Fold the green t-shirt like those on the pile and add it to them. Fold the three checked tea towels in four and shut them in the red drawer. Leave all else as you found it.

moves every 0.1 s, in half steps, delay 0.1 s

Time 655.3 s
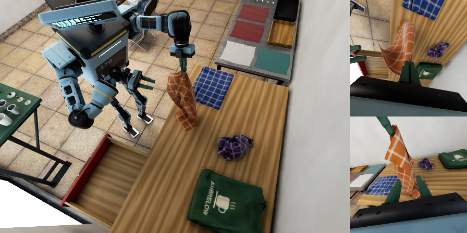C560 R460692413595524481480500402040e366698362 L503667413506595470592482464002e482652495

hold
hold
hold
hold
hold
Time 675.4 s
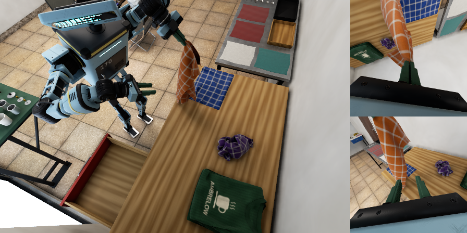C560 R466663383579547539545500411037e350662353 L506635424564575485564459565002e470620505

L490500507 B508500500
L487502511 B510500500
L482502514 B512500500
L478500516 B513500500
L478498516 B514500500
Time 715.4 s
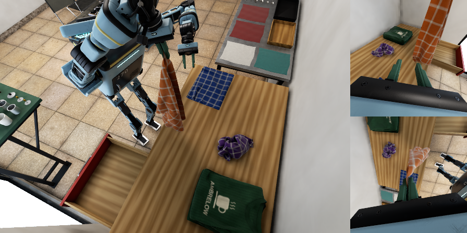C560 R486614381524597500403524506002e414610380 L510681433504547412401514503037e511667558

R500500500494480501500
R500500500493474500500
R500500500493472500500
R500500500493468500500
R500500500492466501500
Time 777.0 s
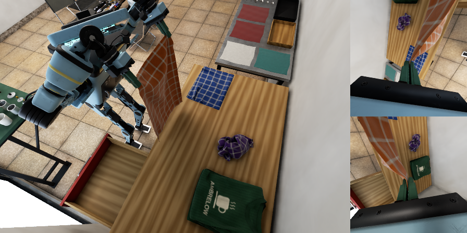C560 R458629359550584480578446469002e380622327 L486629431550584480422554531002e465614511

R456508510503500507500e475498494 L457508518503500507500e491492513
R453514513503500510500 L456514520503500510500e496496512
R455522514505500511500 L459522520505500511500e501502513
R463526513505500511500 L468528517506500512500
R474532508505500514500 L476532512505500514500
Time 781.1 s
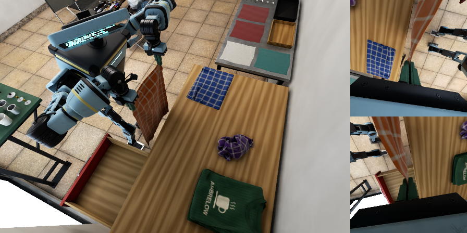C560 R440678364511599496592489463002e380640316 L470678438510599496408511537002e480633515

B553501501
B557501501
B557500501
B552500501
B544500501
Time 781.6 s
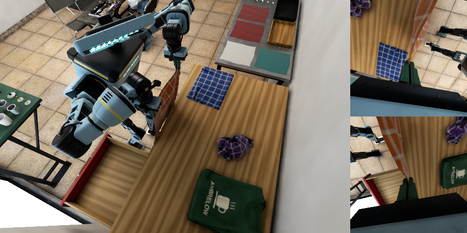C560 R469678354510599496593489464002e407640305 L498678428509599496407510536002e506634505

B532500500
B518500500
hold
hold
hold
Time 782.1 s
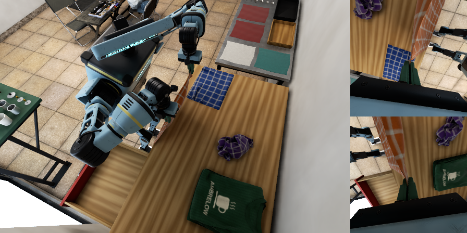C560 R484678348510599496593490464002e422640300 L512678422509600496407510536002e520634500

R501500498
hold
hold
hold
hold
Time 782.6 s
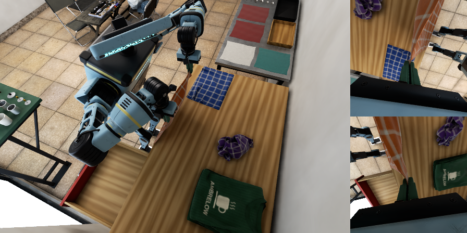C560 R483678348510599496593489464002e421640300 L511678423509599496407510536002e520634500

hold
hold
R515508493 L515506493
R527518487 L528514488
R537526483500500503500 L541520485500500503500
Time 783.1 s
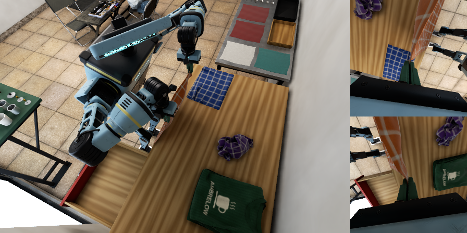C560 R484679348510599496593489464002e422640300 L512678422510599496407510536002e520634499

R544528480 L548520481
R548528478500500503500 L552520479502500501500
R552530476 L555520478502500501500
R556530477502500501500e530508509 L558522475e507514480
R560528474e533506512 L562524476499500502500e505512476
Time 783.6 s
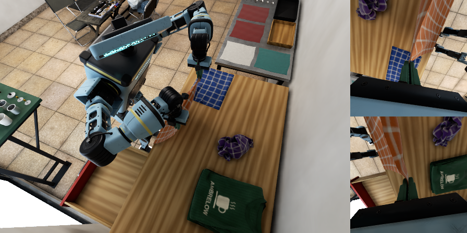C560 R496686342508600497593492464002e429644301 L526684417507600497407508536002e523640495

R564526472e538506515 L565522475
R564524472498500499500 L566520474498500496500
R564522472496500495500 L567518472497500493500
R565520475497500493500 L566518474497500493500
R565516475497500493500 L563516474497500493500
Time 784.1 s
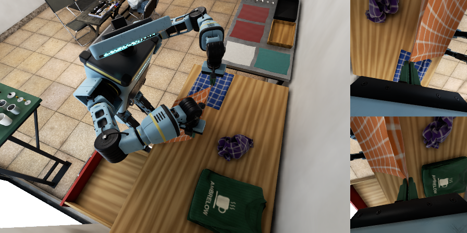C560 R513694334508600497593491464002e439647305 L544690410508600497407509536002e525644487

R562516476496500492500 L562514476497500493500
R558514478497500493500 L557514479497500493500
R552510479497500493500e528504520 L551512480497500493500e497504473
R546506484497500493500e524500518 L544510483497500493500
R537504487e521502515 L536506484
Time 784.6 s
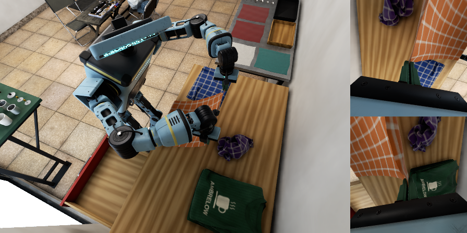C560 R530698328514599495592485464002e449650310 L560695403514599495408515536002e525648478

R521504491 L520502492
L507502497498500499500
hold
hold
hold
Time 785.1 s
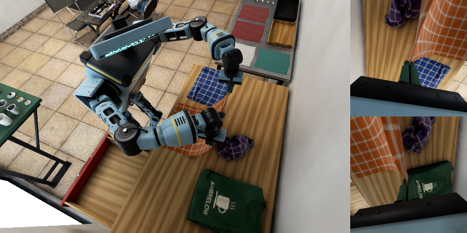C560 R535699326515599494592483464002e452650313 L565695401516598494408517536002e524649475

R500500500
hold
hold
hold
hold
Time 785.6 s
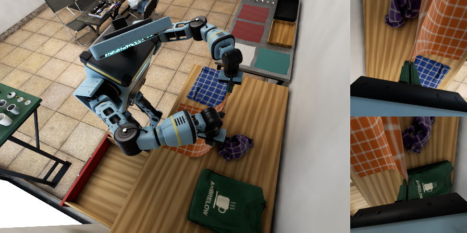C560 R535699326515599494592483464002e452650313 L565696401516599494408517536002e524649475

hold
hold
hold
hold
hold
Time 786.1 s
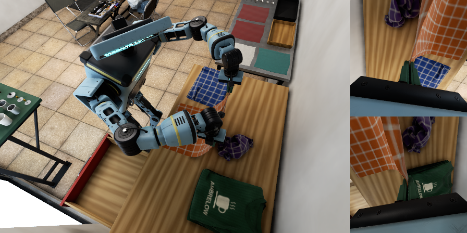C560 R535699326515599494592483464002e452650313 L565696401516599494408517536002e524649475

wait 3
R510512497 L508514496
R519526491 L515528493502500501500
R523534489 L516538492
R519534491500500500500 L514540491500500503500
R514536495500500503500 L511542495
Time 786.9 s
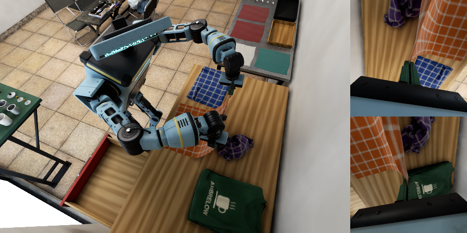C560 R538703324515599494592484464002e454653314 L567701400515599494408516536002e525652472

R511540495 L507542497
R508542496502500501500 L504544498502500501500
R502544497502500501500 L498546499
R494546501e496514495 L485546504500500503500
R484548506 L473546513
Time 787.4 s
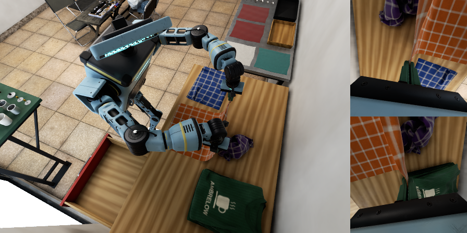C560 R541715323513599495592486464002e457659315 L569713399513599495408514537002e525659470

R472542512 L464540516498500499500e510506534
R461540516 L454538519
R456530517500500497500 L449528520500500497500
R450524518498500496500 L445526522498500496500
R446518520499500494500 L444520523498500496500
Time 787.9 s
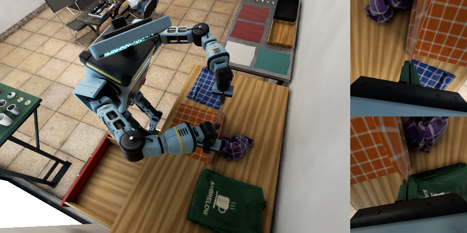C560 R533726326514599494592485464002e451662309 L558724404515599494408516537002e528661480

R443518521499500494500 L442520525498500496500
R443522521498500496500e459498475 L444522523499500494500e502494528
R443524521498500496500e464498479 L444526523
R446526520 L445528522500500497500
R446530520500500497500 L445532522
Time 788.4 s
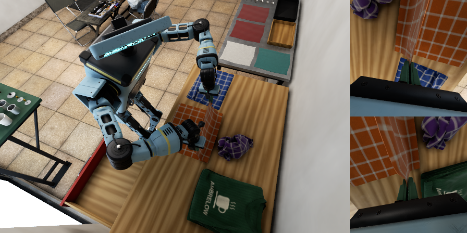C560 R518732332520598492591479464002e440663302 L542730410519598492409521536002e529661490

R449530520 L448534521500500497500
R449530520 L448536521
R452530519500500497500 L449534520498498499500
R450530518 L449532520500500497500e501510506
R449526520498500496500 L448530521499500494500e500508500
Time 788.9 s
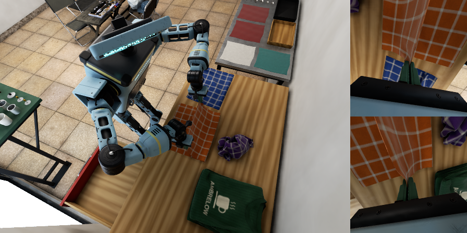C560 R503740337522597492590476464002e432667298 L527739416522597491409523535002e529665494

R450522521497500493500 L449526520497500493500e500512497
R449522520497500493500 L449526520497500493500e501516498
R450522518497500493500 L450524521497500493500e501516496
R456520517497500493500 L453524520499500494500
R461520516497500493500 L458524517499500494500
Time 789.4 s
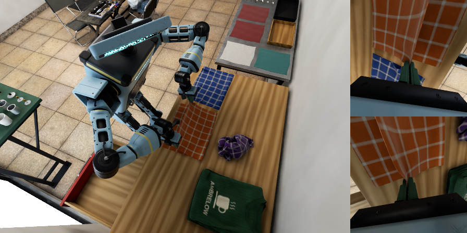C560 R489747343527596489589471465002e425670295 L513747422528596489411530535002e529669494

R467522511 L466526513497500493500
R473526510498500496500e494512498 L473528510
R479530509e502514501 L479530509500500497500
R483530507e502516501 L483532507
R486532505 L485534507
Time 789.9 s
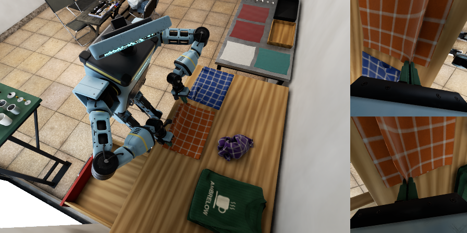C560 R481753346532594487587466465002e422675294 L504754425532594488412534534002e529675491

R490528503 L489530505
R493518503 L496518502
L499506502
hold
hold
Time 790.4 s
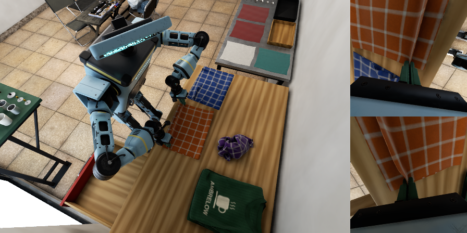C560 R478759347531594487587466465002e422678295 L501760426532594488413534535002e529680490

R501502498 L497502500
R498504499500500500510 L493504503500500500510
R494502501500500500508 L492502504500500500507
R490498503502500501513 L493498503502500501505
R490496503 L492498501500500503500
R490496503500500503517 L492498501500500503508
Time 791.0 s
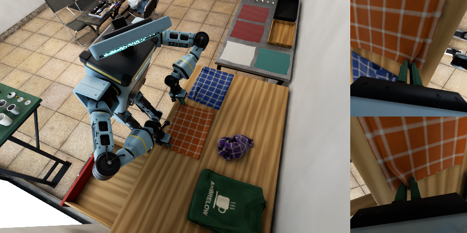C560 R477760347531594488588467465010e422678294 L500760427531594488412533535012e529681489

R490498503500500503500 L492498504500500503500
R489498505502500504509 L493498503502500504506
R489498505502500504500 L495498504502500504500
R489496505502500504500 L493498503502500504500
R484496506503500507500 L489498505503500507500
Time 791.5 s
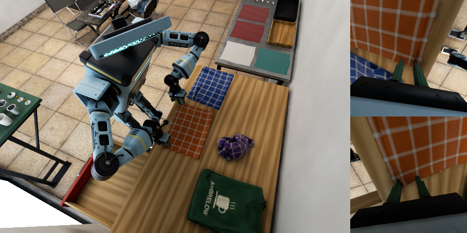C560 R474759348528595489589470465036e421678294 L498760428528595489411530535026e529681490

R480496508503500510500 L484496506503500510500
R477496508503500512500 L481494506505500511500e502490501
R477490508503500512504 L483490507505500511506e502486501
R480470508505500514500 L485468507505500514500
R485452507507500515500 L490450503506498516500
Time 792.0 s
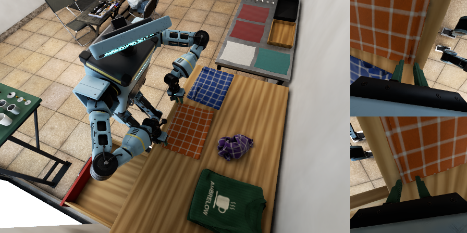C560 R469757350519598492591479464040e420676294 L494758429520598492409522536031e529679490

R495458506505506511500 L503454500503494512500
R501474506502514504500e510482503 L514470495501488506503
R505480506500518503500 L521474491500482503500
R507480507502520504503 L524472488500480503500
R509478509502522504500 L529468484500478503500
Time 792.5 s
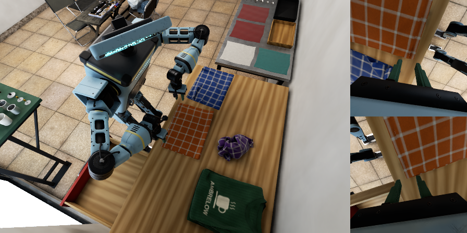C560 R467748352511599494589487456040e421671294 L495748429512599496405512528035e529672493

R507478510502524504500 L530470482502476504503
R508480513503526502500 L530472479501474506500
R508484513502528504500 L532476476499472504500e499484492
R509488514502530504500 L535482476500472503500
R510492517503530502503 L538488471499470504503
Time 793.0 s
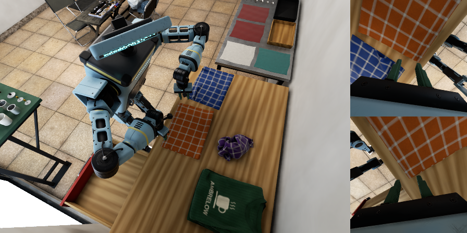C560 R469742355506600495576492435043e426669295 L504740423508600499400508505038e529668493

R509498521504530501500 L541496468499468504500
R511500523503532500500 L542500462499468504500
R511500525504532498500 L546500454498468503500
R512500528506532499500e528502513 L548500451499466502500
R512500528506534499500e529498514 L546500447499466502500
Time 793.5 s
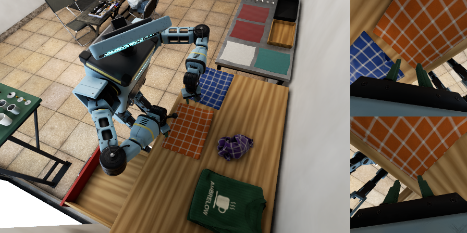C560 R472741361505600496553495415046e433669298 L515738413504600501403504475041e529669487

R511500530506534499500 L547500442498466503503e494502454
R511500533506534499500 L545498441498466503500
R513500534504534498503 L542498442498468503500
R511502533504532498500 L537502443498468503500
R511500533504530498500 L533500445497468500500
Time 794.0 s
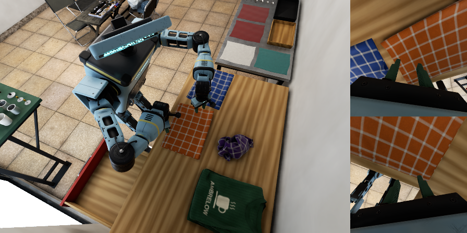C560 R476741370505600500523498403049e441670302 L528738398501600501417501445044e527671473

R511502533502530497500 L526502447497468500500
R512504531500530497500 L523504450500470500503
R511508533500530497500 L521506451500472500500
R509510531501528496500 L517510453498472499500
R509510529500526497500 L514514456498474499500
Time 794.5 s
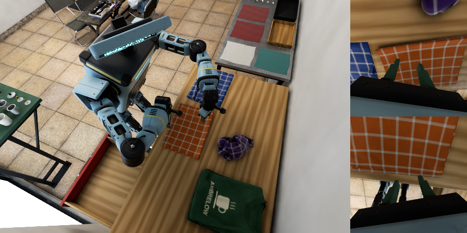C560 R479742379507600499493500400049e450673308 L535739383499600500437500423047e522674458

R509510529500524497500e531506525 L513514458498476499500
R509510529500524497500 L510514458500476500500
R507510527501522498500 L508516461500478500503
R507510525501518498500 L506512467498482499500
R505508521500514497500 L504510474500484497500
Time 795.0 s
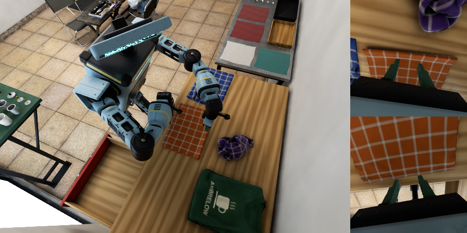C560 R481745387509600497470500405049e458676315 L539743372499600500457500410050e513678444

R503504512500508497500 L502506484
L499504494500498500500
hold
L500500500
hold
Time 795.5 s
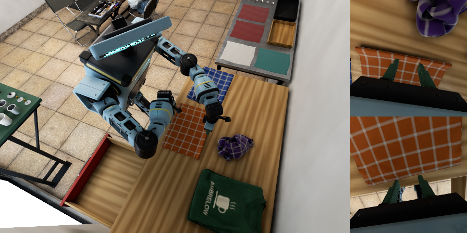C560 R482746390510599496464500407049e461678318 L539745368500600500463500407050e509679438

hold
R498510499500500503500 L499512502
R498522499502500504500 L496524502
R498530499503500507500 L495534504
R500532497503500507500 L495536504e500512503
R497538498504500508500 L492542504e499516502
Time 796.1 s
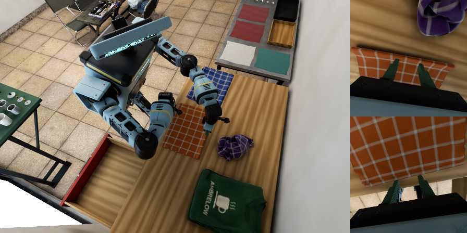C560 R482750390507600497464500407049e460680318 L538749368500600500463500407050e509682439

R497538498504500508500 L492542504e498520503
R497538498504500508500 L492542504e498522503
R497534498503500507500 L494540505e496522502
R498530499503500507500 L495536504e493518503
R498524499501500506500 L495528504
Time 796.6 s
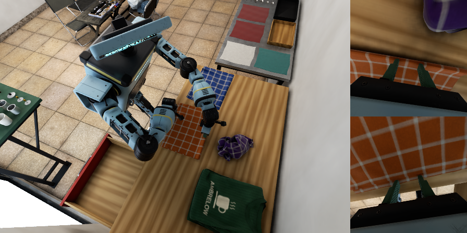C560 R481760389499600501463500407049e459687317 L536761370500600500463500407050e508687439

R498516499 L495524504
hold
hold
R498508499502500501495 L501504498500500500494
hold
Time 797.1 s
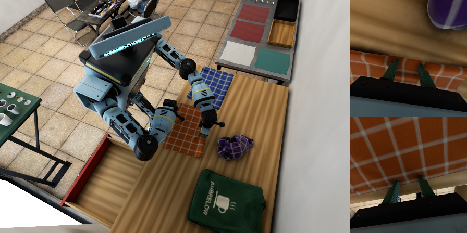C560 R481763389497600501463500407049e459688318 L535764370500600500463500407050e508689439

hold
hold
R498510499500500500494 L501504498499500502494
hold
hold
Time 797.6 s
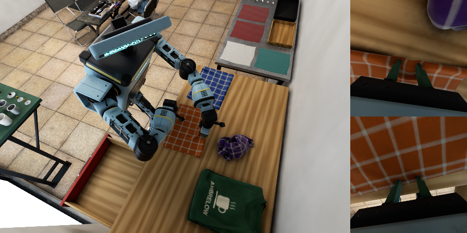C560 R481763389498600501463500407039e459688318 L535764370500600500463500407038e507689439

R500508500500500503493 L500504500500500500494
hold
hold
R498510499502500501494 L500504497498500499494
hold
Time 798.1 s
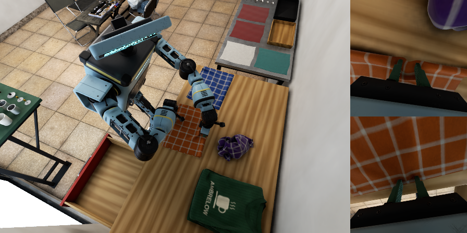C560 R481763389497600501464500407033e459688318 L535764370500600500463500407033e508689439

hold
R498510499500500500494 L500504500499500502494
hold
hold
R500508500500500503494 L501504498500500500494
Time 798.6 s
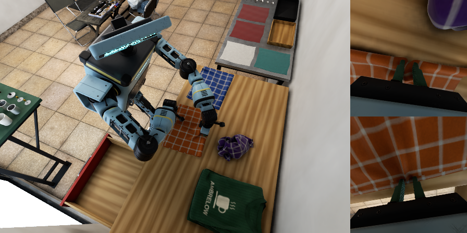C560 R481763389498600501464500407022e459688318 L535764370500600500463500407022e508689440

hold
hold
R498510499502500501493 L500504500500500500494
hold
hold
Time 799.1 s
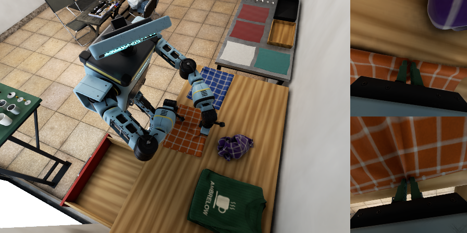C560 R481763389497600501464500407010e459688318 L535764370500600500464500407010e508689439

R498510499500500500497 L501504498499500502497
hold
hold
L500504500500500500495
hold
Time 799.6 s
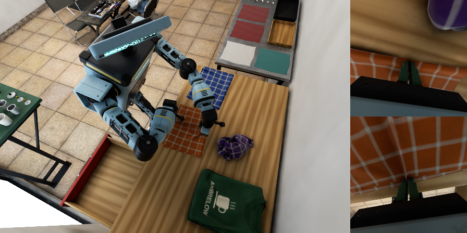C560 R481763389498600501464501407006e459688318 L536764370500600500464500407005e508689440

hold
hold
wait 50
R498506499500500503504 L501502498502500501510
R498502499500500503514 L501502498502500501520
R500500500 L500500500
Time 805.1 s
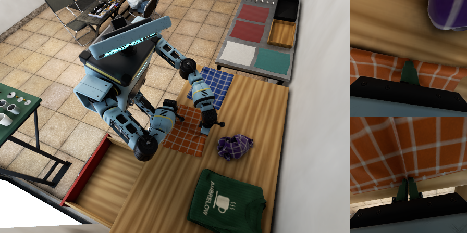C560 R481763389497600501464500407009e459688318 L536764370500600500464500407004e508689439

R500496500500500500509 L500500500500500500511
R497494500 L500498500
R497494500500502500507 L497498500500500500510
R497494500 L497498500
R497492500500500500509 L497496500500500500510
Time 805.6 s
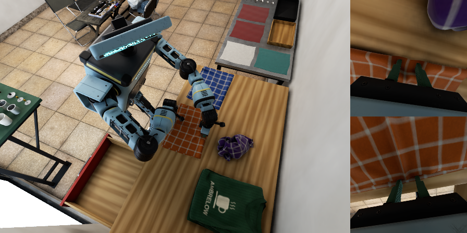C560 R480761389497600501463500407036e459687317 L535764370500600500464500407040e508689439

R496488502 L496484502
R496486502500500503508 L496472502500500500510
R496484502 L496468502
R496484502500500503500e503484500 L496470502
R497490500 L497482500
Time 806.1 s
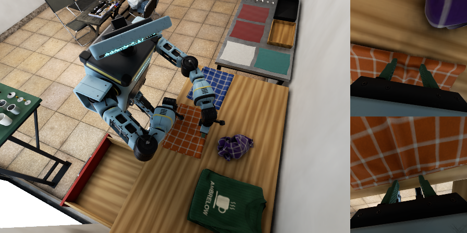C560 R479758389496600502463500407053e459686317 L534758371500600500464500407060e511685442

hold
L497502500
L500500500
L500502500
R500508500 L497512500
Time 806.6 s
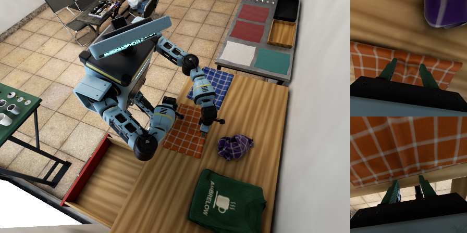C560 R479757389495600502463500407053e459684317 L534756371500600500464500407060e511684442

R500518500 L496520502500502500503
R503524500501500498500 L496526502
R503524500500500497500 L496530502
R501522498 L495528504
R501520498 L495524504
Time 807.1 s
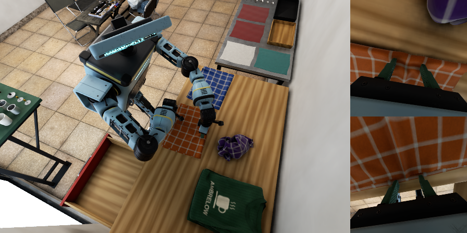C560 R480762389496600502463500407053e459687317 L533762371500600500463500407063e511687442

R500512500 L499514502
hold
R500508500500500500497
R500508500500500500496
hold
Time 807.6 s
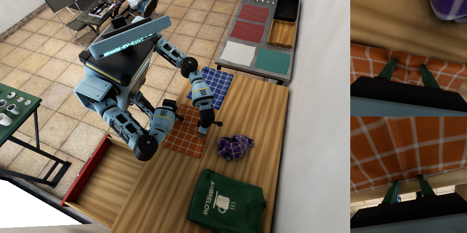C560 R480763389497600501463500407049e459688318 L532764372500600500463500407063e510689442

R500508500500500500503
hold
hold
R498508499502500501495 L500504500500500500494
hold
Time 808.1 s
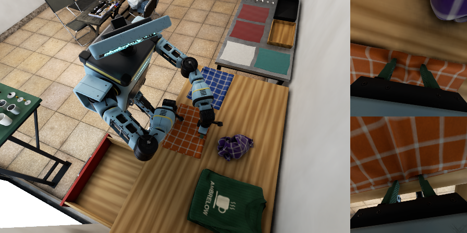C560 R480763389497600501463500407052e459688318 L532764372500600500463500407062e510689442

hold
R500508500
R500508500500500500495 L500504500499498502494
hold
hold
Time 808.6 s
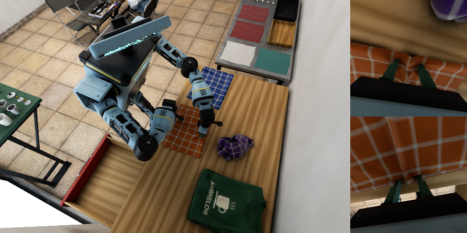C560 R480763389498600501463500407042e459688318 L532764372500600500464500407051e510689442

R500508500500500503495 L500504500500500500494
hold
hold
R498508499500500500495 L501504498500500500494
hold
